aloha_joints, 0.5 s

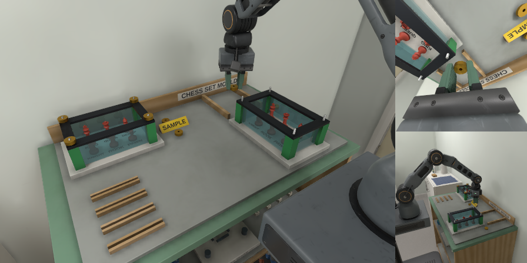R joints 5 39 89 0 51 -157, 571 -47 158, 1 1 -100, 49 87 1, 25. Torso joints 523. Base. Camera 11 418 495, 70 -41 -58, -52 -85 -1
[0.095, 0.682, 1.560, 0.008, 0.889, -2.732, 0.26, 0.523, 0.000, 0.000, 0.000]

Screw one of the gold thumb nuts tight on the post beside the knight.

[0.127, 0.611, 1.683, -0.002, 0.844, -2.923, 0.01, 0.523, 0.000, 0.000, 0.000]
